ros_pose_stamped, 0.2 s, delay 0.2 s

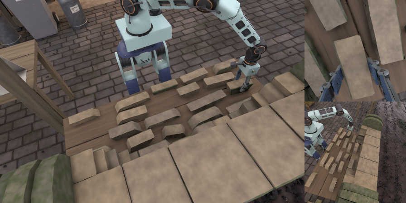R 423 459 58, 0 1 -100, -99 12 0, 59. Base. Camera 918 -202 919, -57 13 -81, 36 93 -10
pose: {position: {x: 0.4226, y: 0.4588, z: 0.0583}, orientation: {x: -0.662, y: 0.749, z: 0.002, w: 0.001}}
gripper: {position: 0.0595}
base: {forward: 0.0000, left: 0.0000, turn_left: 0.000}

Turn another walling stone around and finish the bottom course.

pose: {position: {x: 0.4265, y: 0.4516, z: 0.1423}, orientation: {x: -0.635, y: 0.772, z: 0.003, w: 0.003}}
gripper: {position: 0.0447}
base: {forward: 0.0001, left: 0.0000, turn_left: 0.000}
